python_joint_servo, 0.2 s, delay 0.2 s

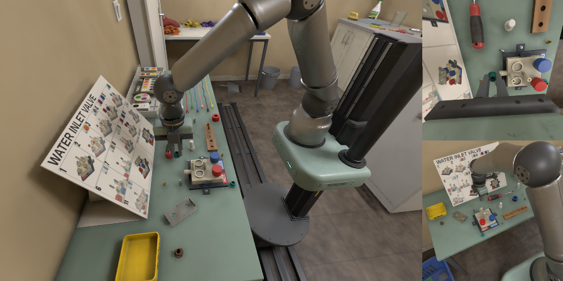R joints -16 30 -7 99 5 51 97, 557 97 921, 1 0 -100, -100 1 -1, 14. Torso joints 481. Base. Camera 515 555 1379, -11 -73 -67, -99 13 3
arm.servo_j([-0.280, 0.524, -0.126, 1.733, 0.082, 0.883, 1.698])
arm.gripper.move(0.014)
torso.move(0.481)
base.move(0.000, 0.000, 0.000)

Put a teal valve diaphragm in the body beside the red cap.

arm.servo_j([-0.391, 0.418, -0.121, 1.918, 0.069, 0.808, 1.811])
arm.gripper.move(0.010)
